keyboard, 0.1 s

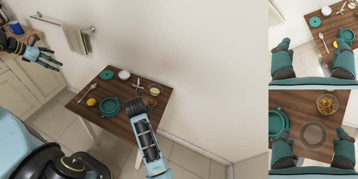R 38 567 347, 10 88 47, 98 0 -21, 112, tips 19 -66 131, 19 66 131, -19 66 131, -19 -66 131. L -420 416 563, 51 73 45, 63 3 -78, 112, tips 19 66 131, 19 -66 131, -19 -66 131, -19 66 131. Base. Camera 679, 3 75 66, 100 -3 0

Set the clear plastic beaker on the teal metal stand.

R> f5
